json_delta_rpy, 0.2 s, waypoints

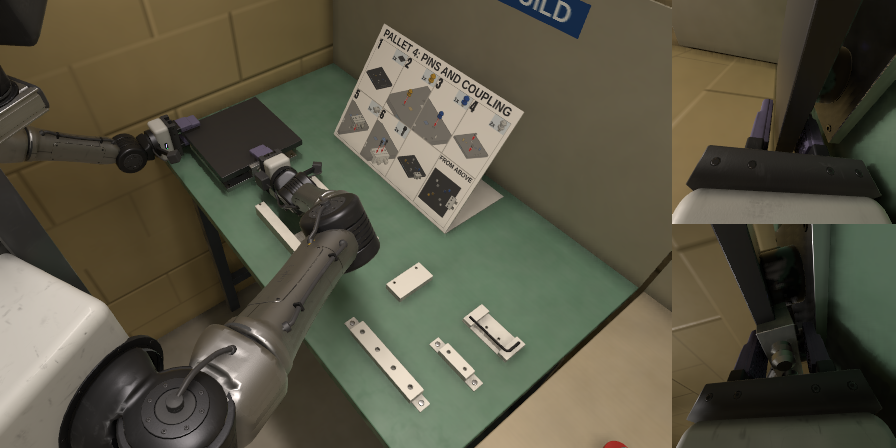R 672 121 47, 44 88 -16, -9 -13 -99, 44. L 693 333 55, 89 -45 -4, -3 1 -100, 28. Base. Camera -24 -435 847, 57 29 -77, 45 -89 0

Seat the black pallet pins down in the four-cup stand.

{"right": {"position": {"x": -6.1, "y": -12.8, "z": 2.0}, "rotation": {"roll": -0.1, "pitch": 0.2, "yaw": 0.0}}, "left": {"position": {"x": -14.6, "y": 7.5, "z": -0.1}, "rotation": {"roll": 0.1, "pitch": 0.3, "yaw": 0.0}}}
